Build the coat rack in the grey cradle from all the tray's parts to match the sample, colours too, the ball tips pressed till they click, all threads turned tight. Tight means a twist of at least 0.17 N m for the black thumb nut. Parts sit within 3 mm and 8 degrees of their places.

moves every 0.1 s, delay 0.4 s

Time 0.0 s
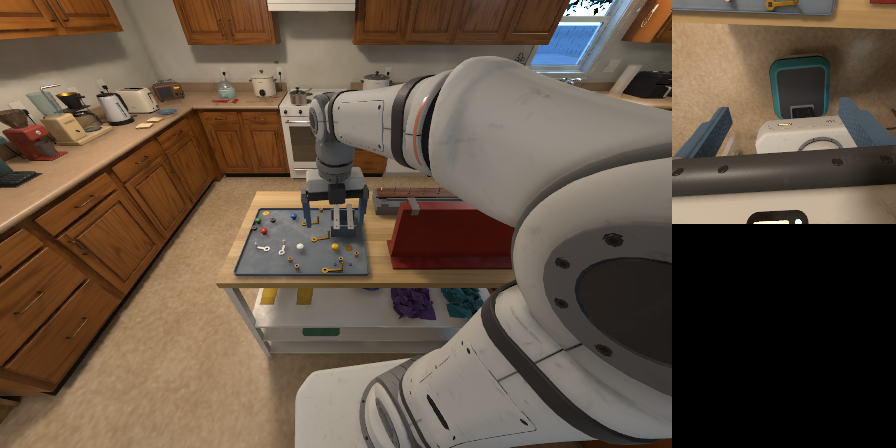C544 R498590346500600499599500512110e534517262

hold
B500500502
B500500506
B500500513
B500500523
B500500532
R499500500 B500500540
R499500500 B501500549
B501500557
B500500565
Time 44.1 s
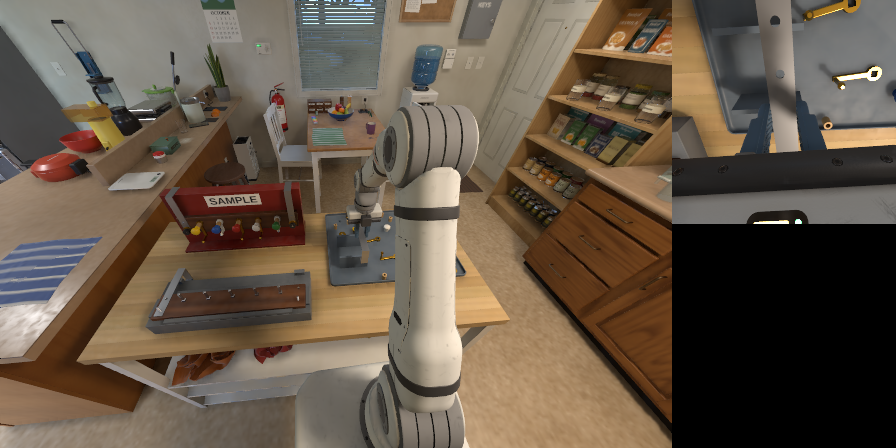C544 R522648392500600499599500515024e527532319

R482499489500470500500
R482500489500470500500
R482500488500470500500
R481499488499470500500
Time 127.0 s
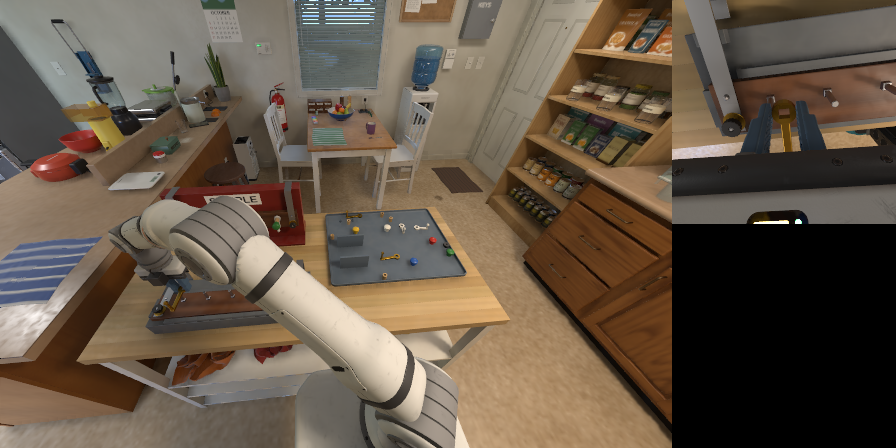C544 R382652339502600501600498507024e460557302

hold
hold
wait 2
R501500500
hold
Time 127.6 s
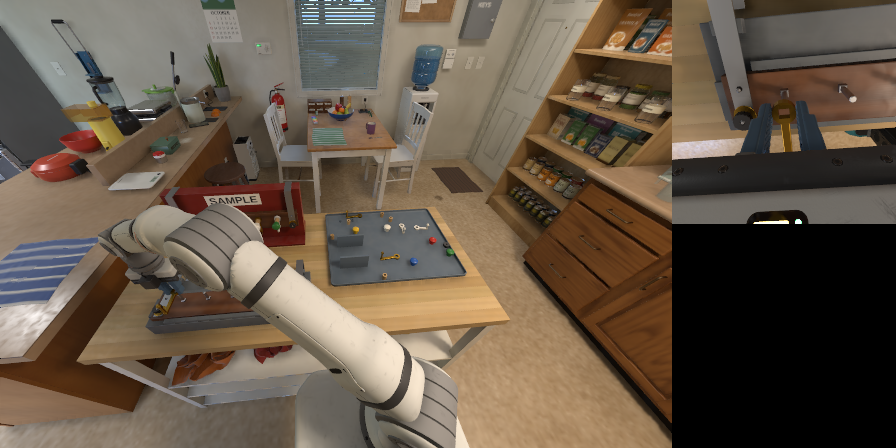C544 R379652338501600501600499510024e457559301

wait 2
R500503500
R500507500499501500500
R500510500
R500510501500501500500
R500513500
R500516500
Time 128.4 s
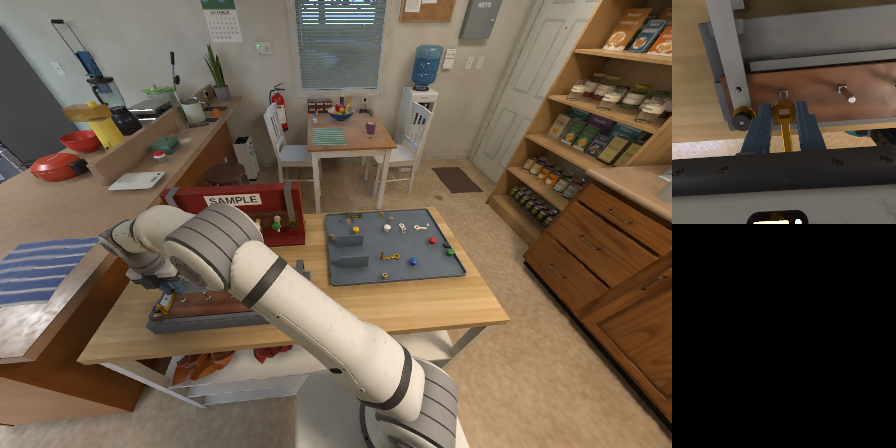C544 R379652338501600501600499509024e457559301

R500518500
R500518500
R500514499
R500508500
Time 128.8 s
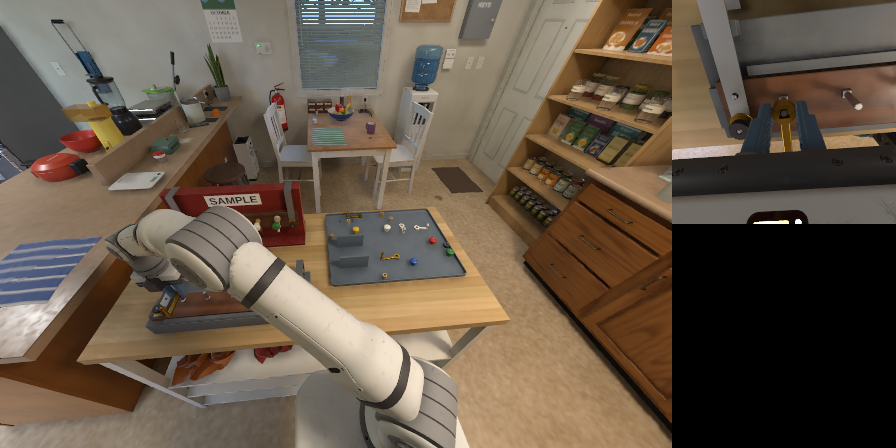C544 R379657338501600500600499508024e456561302

R500504500
hold
hold
R500501500500500500516
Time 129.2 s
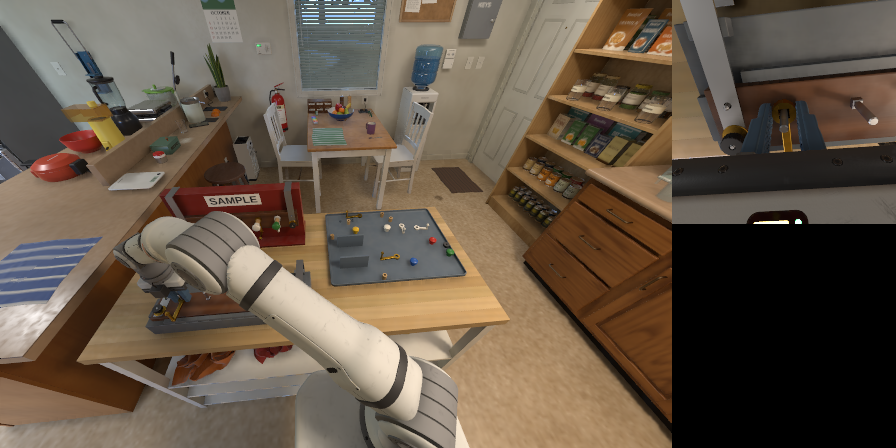C544 R379664338501600500600499508024e454564302

hold
hold
hold
hold
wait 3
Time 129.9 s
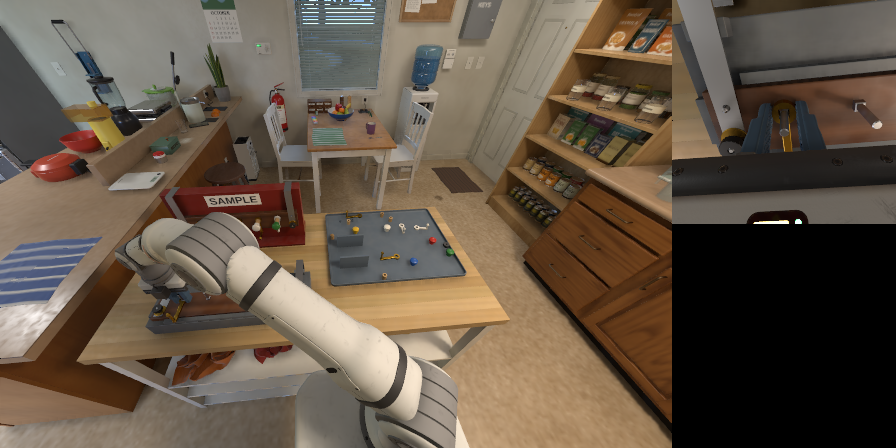C544 R379665338500600501600499508024e454565303

R500497500
R500492500
R500484500
R500475500
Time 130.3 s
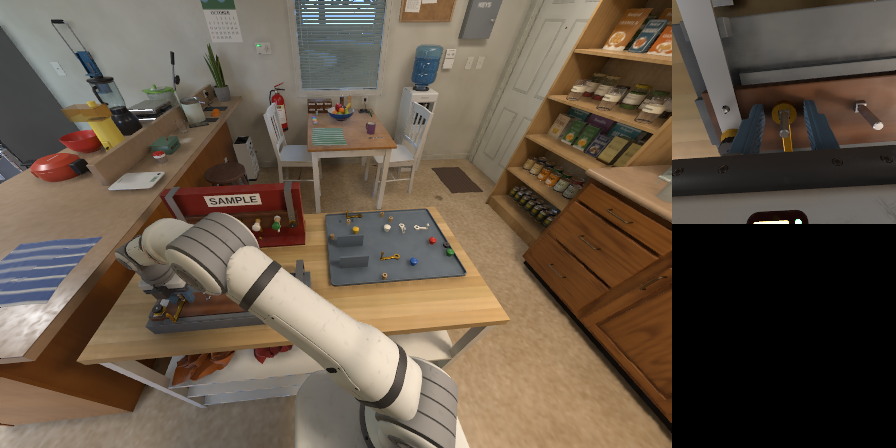C544 R379665338500600501600499508040e454565303

R501471500
R503475501
R511483505
R523492512
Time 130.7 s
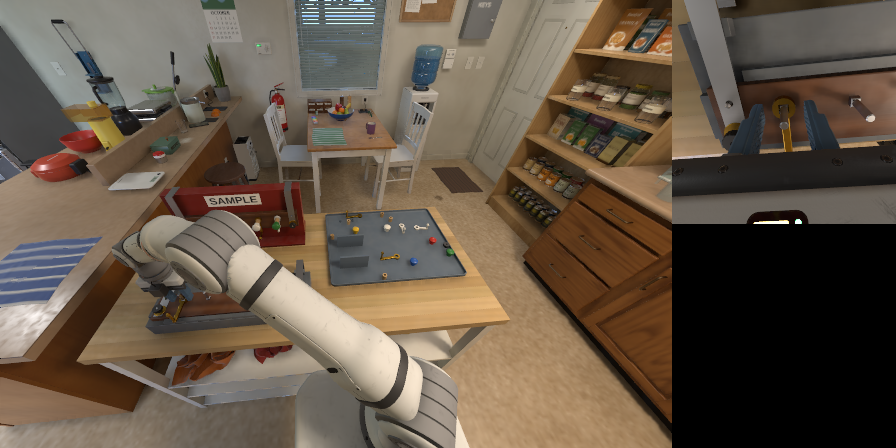C544 R379661338500600500600500508040e455563302

R538497520500501500500
R551499526
R558500530500502499500
R561500532
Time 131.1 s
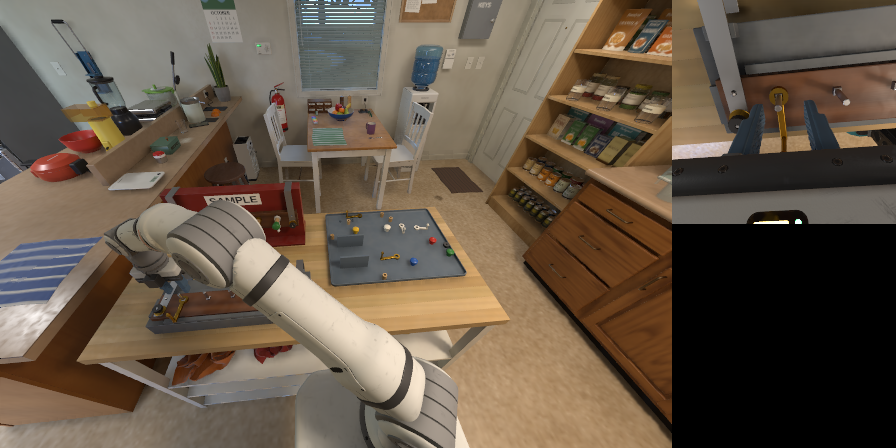C544 R381652339500600501600500508040e458558301

R562500532500502500500
R562499532
R562499531500501500500
R562500532500501499500
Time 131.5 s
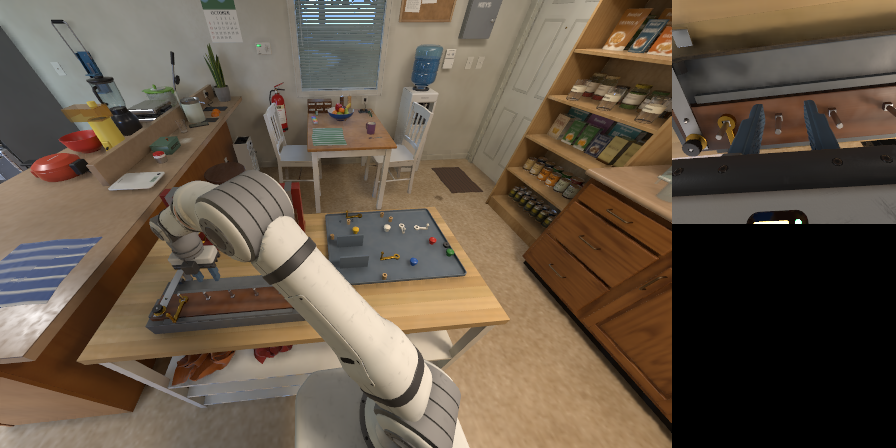C544 R403652351501600500600499506040e469549305

R562500532500502499500
R562500532500502499500
R562500532
R562500532500501499500
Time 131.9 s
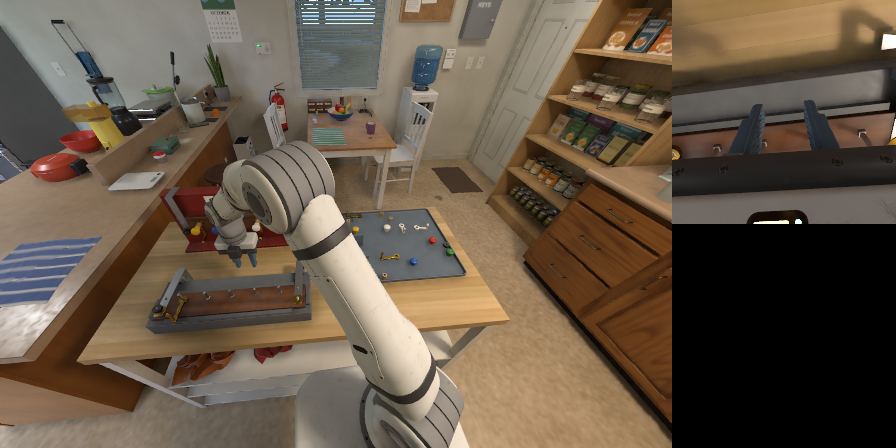C544 R429652363500600500600500505040e483541310

R562499532500502500500
R562500532
R561500532500502499500
R561500532
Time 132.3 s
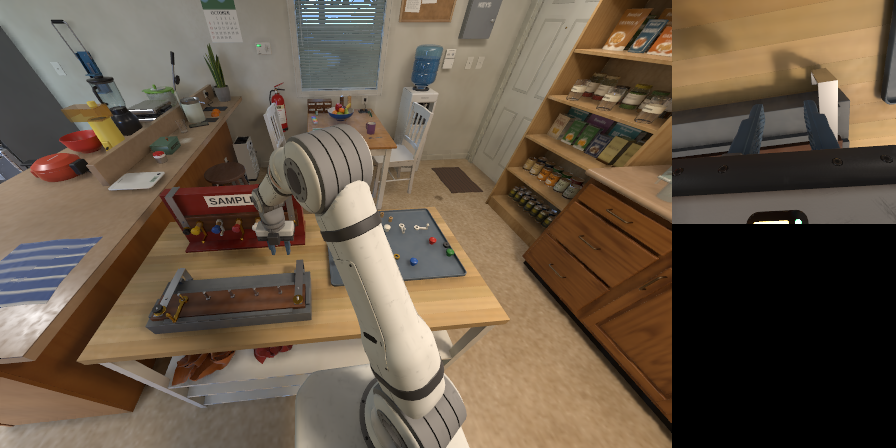C544 R452652375500600500600500503040e495537315

R562499532501502499500
R562500532
R562500532500502500500
R561500532
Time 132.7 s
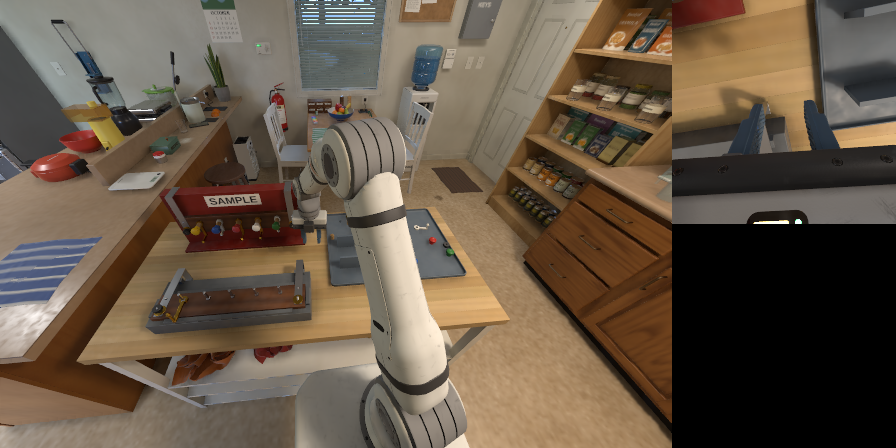C544 R477652388500600499600500500040e507537321

R562500532
R562499532501501499500
R562500532501502499500
R561500532500502500500
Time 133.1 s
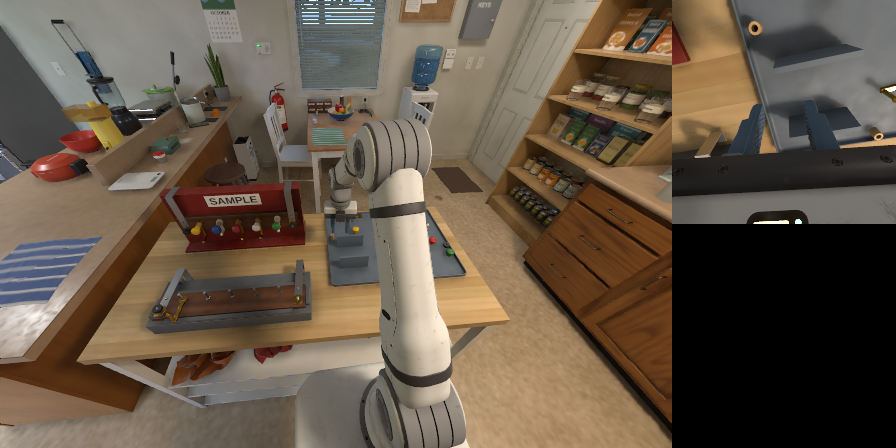C544 R503652401500600499600500498040e518539328

R561503532500502500500
R562508532
R562515532501501499500
R561522531500502499500
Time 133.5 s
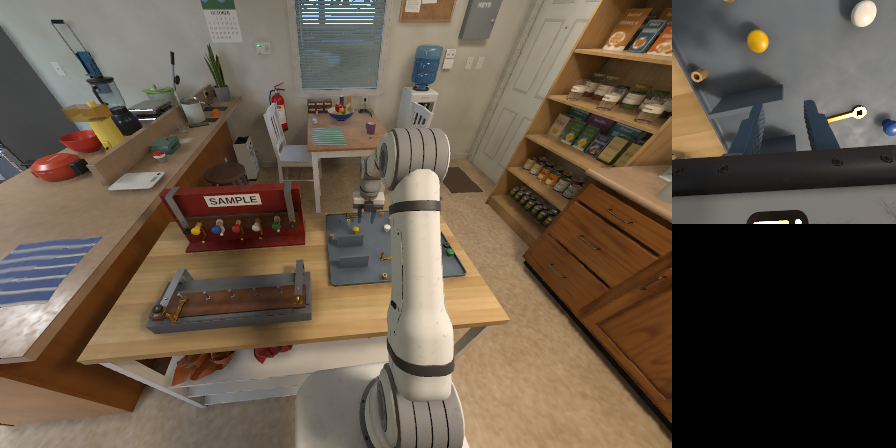C544 R532652416500600499600500496040e530544336

R555527529
R547528525501501500500
R535522518501501500500
R521515510
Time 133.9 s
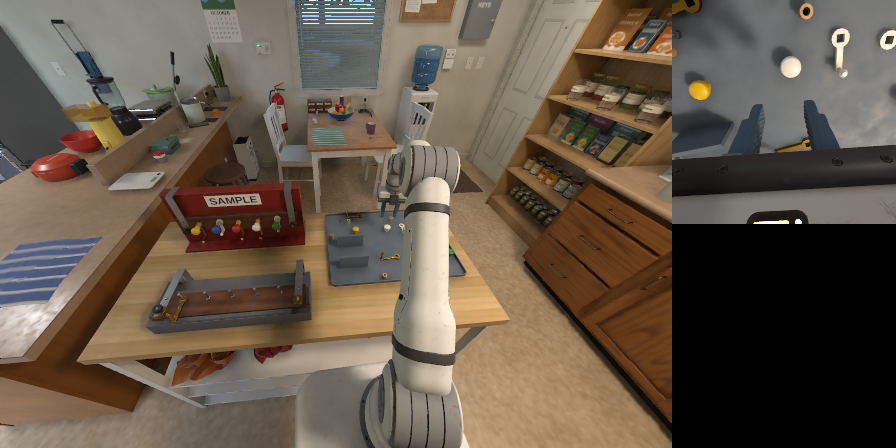C544 R554655428500600499600500494040e542556345

R508508506
R502503502
hold
hold
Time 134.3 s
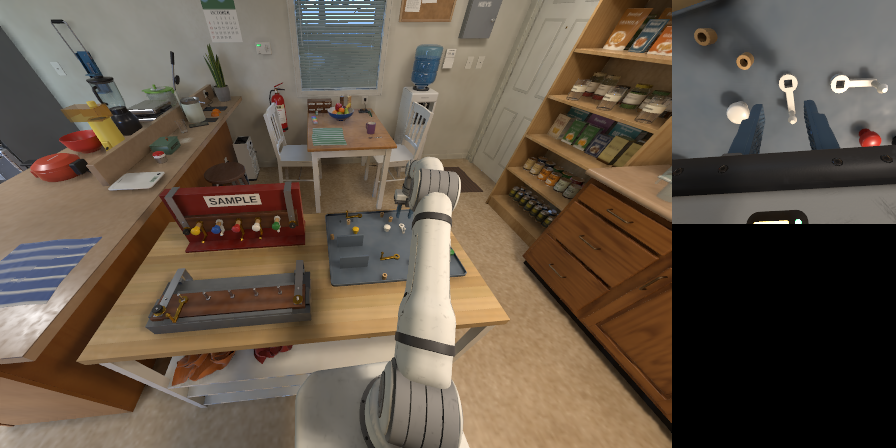C544 R574665438499600499600501492040e553573354

hold
hold
R499507501
R498516503
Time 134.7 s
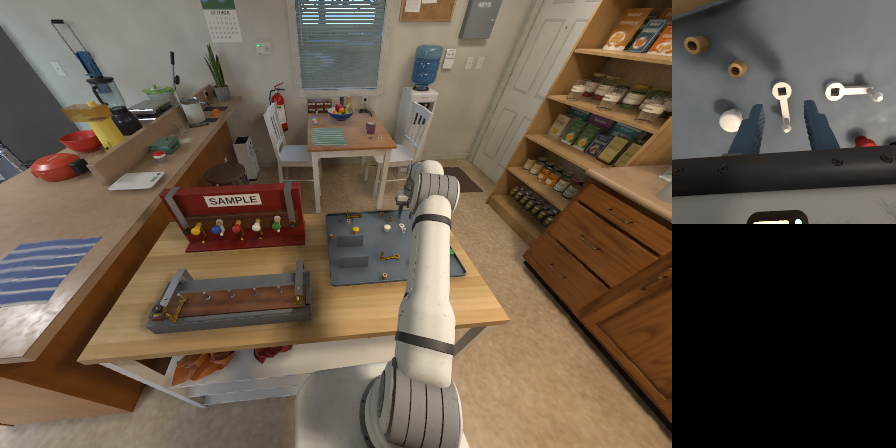C544 R576668439500600499600500492040e554577356

R498527503
R499532501
R500527499
R500516499
R500506500
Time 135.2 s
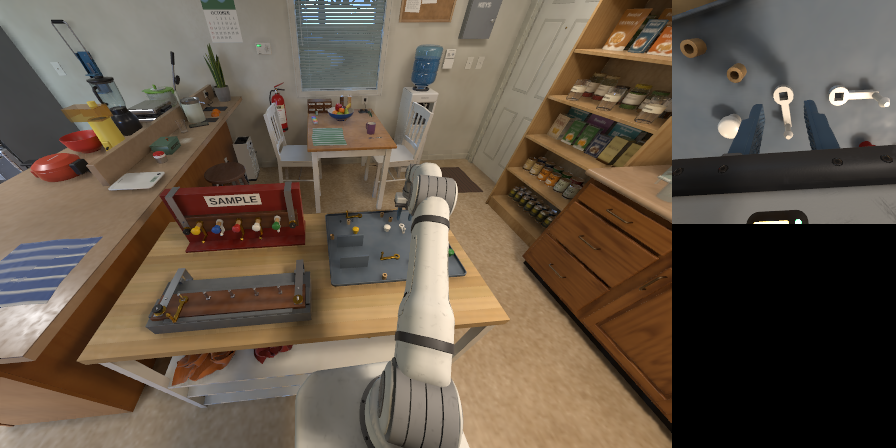C544 R576672440500600499600500492040e554579356

hold
hold
hold
R500500500500500500494
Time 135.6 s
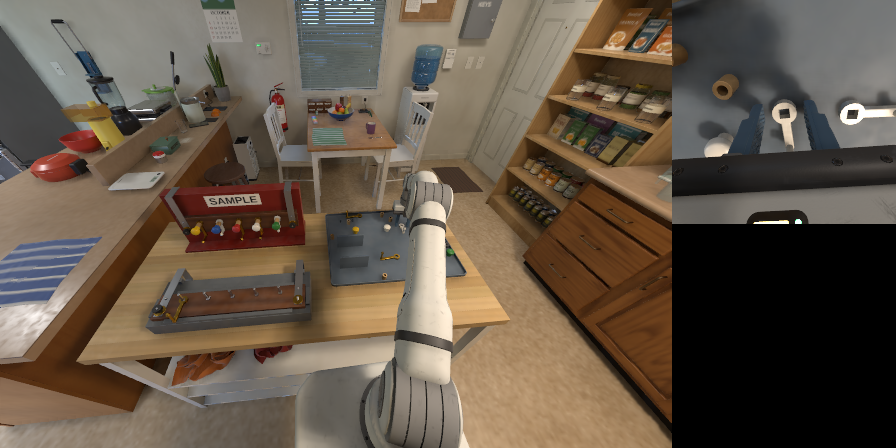C544 R576681440500600499600500492040e555584358

hold
R500500500500500500494
R500499499500500500494
R500499499500500500494
R500500500500500500494
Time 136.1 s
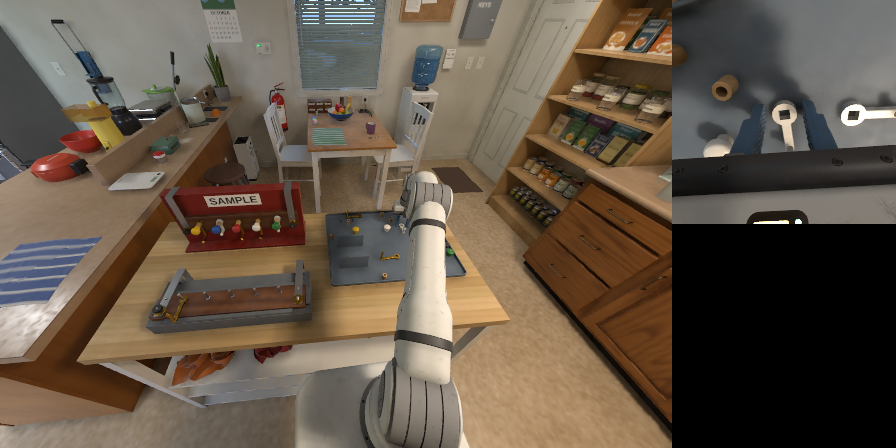C544 R576682440500600499600500492034e555585359

R500500500500500500494
hold
R500500500500500500494
hold
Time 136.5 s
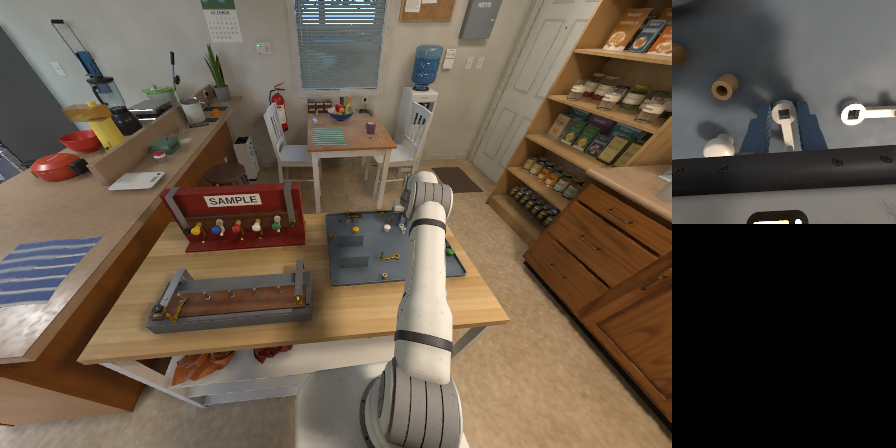C544 R576681440500600499600500492025e555584359

R499497499
R498491498
R491480495
R479467488
R465458480500499500500
R454453474
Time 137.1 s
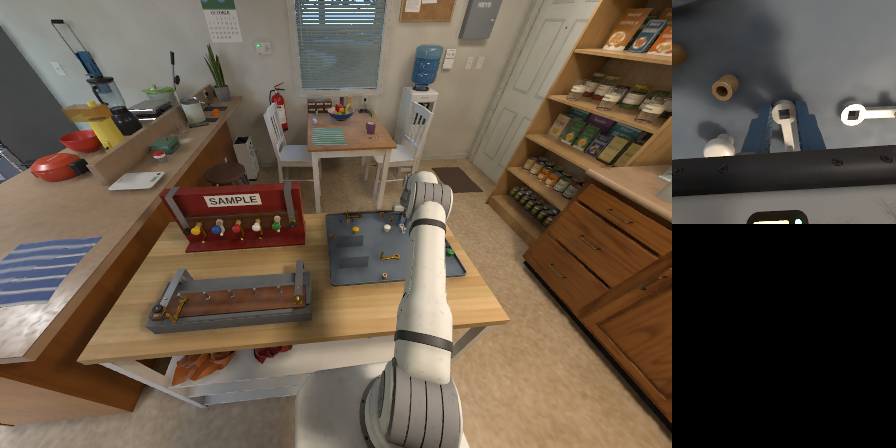C544 R575681440500600499600500492024e554584358

R447455470500499500500
R443461467499499500500
R439470465499498500500
R437481464
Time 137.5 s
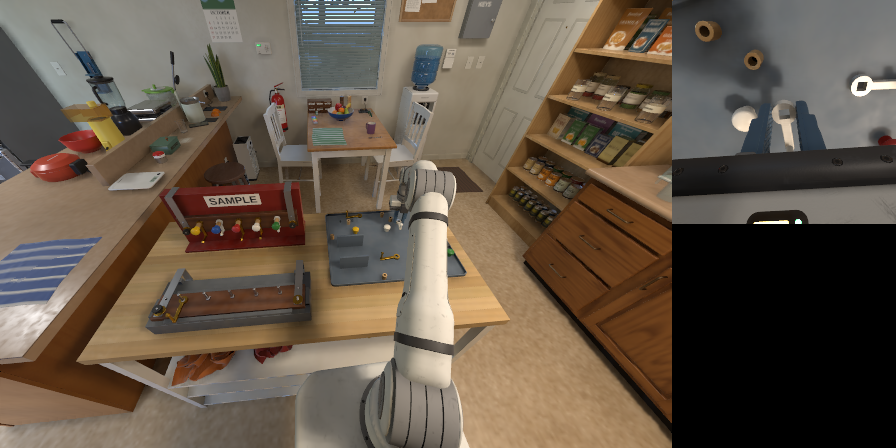C544 R567670436500600500600500492024e550571354

R436491463
R436497463499499501500
R436499464500498501500
R436500464
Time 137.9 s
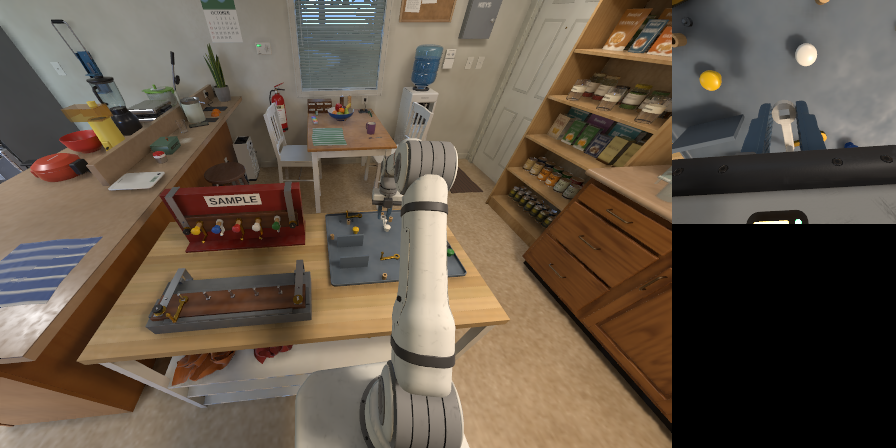C544 R545654423501600500600499494024e537551341

R436500464499499500500
R436500464499499500500
R436500464
R436499463500498501500
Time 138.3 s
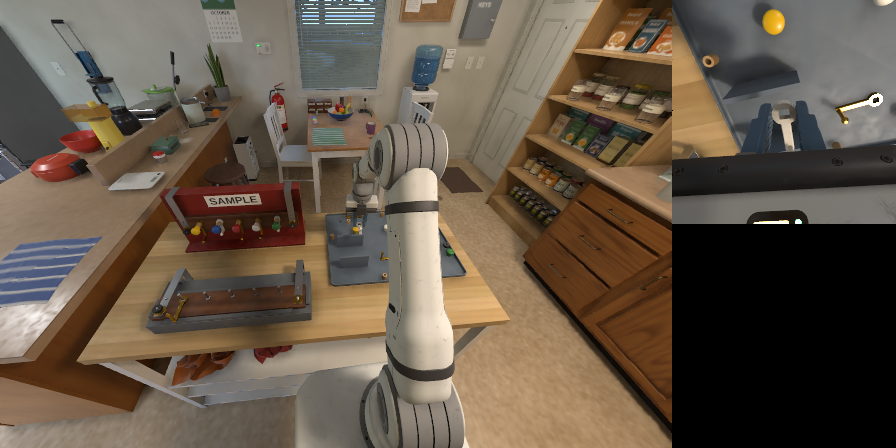C544 R518651408500600500600500496024e525541331

R436499464
R436500464
R436500464499499501500
R436500464500498501500
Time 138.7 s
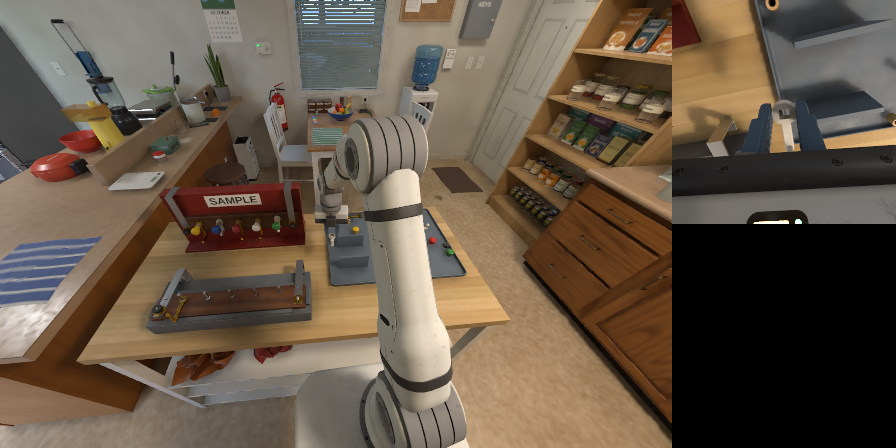C544 R492652393501600500600499497024e513536323

R436500464
R435500464500499500500
R435500464499499500500
R436500465499498501500
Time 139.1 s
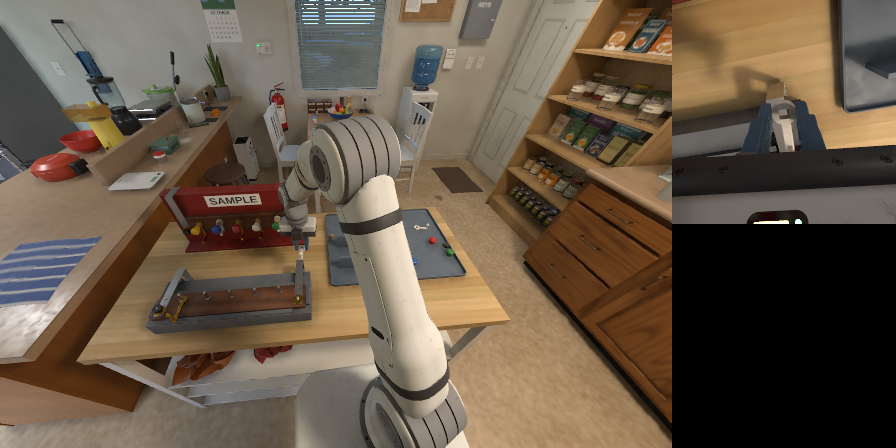C544 R469652380501600500600499499024e502535315

R436500465
R436500464500499501500
R438500465500499500500
R442501468
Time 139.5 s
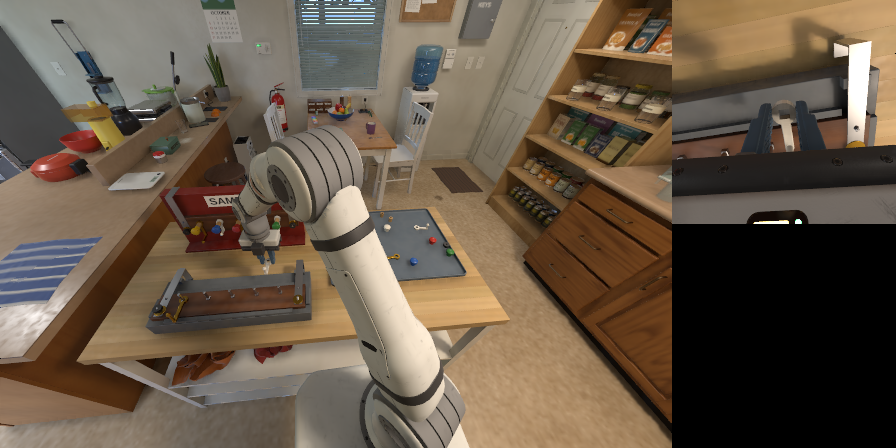C544 R439651363501600500600499501024e490537309

R453502474499499501500
R467502482
R482500490500499501500
R493499496
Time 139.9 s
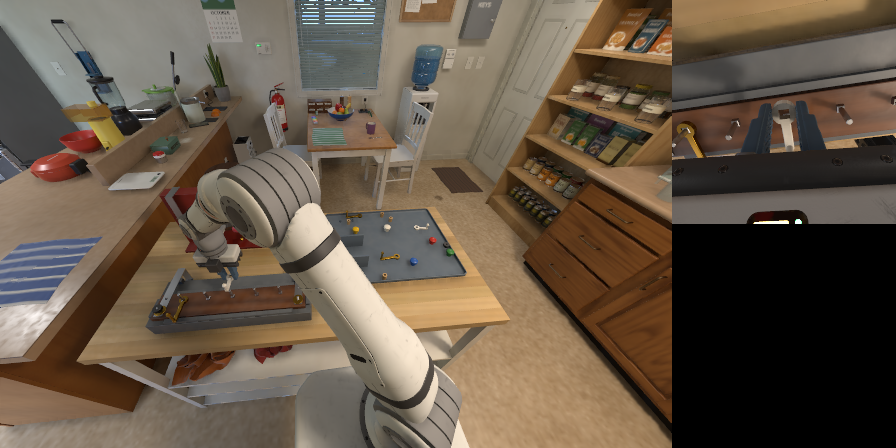C544 R416652350501600500600499503024e477542304

hold
hold
R501504501
R500508500
